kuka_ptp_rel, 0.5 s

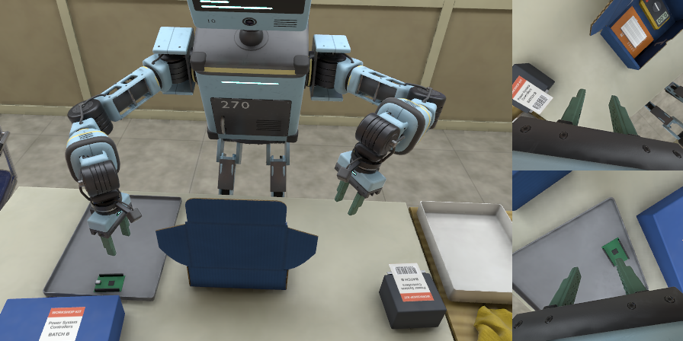R joints 104 39 -71 72 77 -96 -46, 615 -306 134, 0 0 -100, 97 -23 0, 59. L joints 119 47 -78 88 98 -96 -12, 558 261 247, -1 -17 -99, -82 -56 10, 40. Torso joints 400. Base. Camera 1314 71 934, -78 -3 -62, -5 100 1

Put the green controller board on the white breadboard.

R: PTP_REL {A1 -2.87, A2 -6.16, A3 -4.32, A4 -18.28, A5 -0.71, A6 10.14, A7 -26.62}
L: PTP_REL {A1 0.17, A2 0.02, A3 0.07, A4 0.09, A5 0.06, A6 -0.12, A7 0.09}
SET_torso({t1 -1.0})
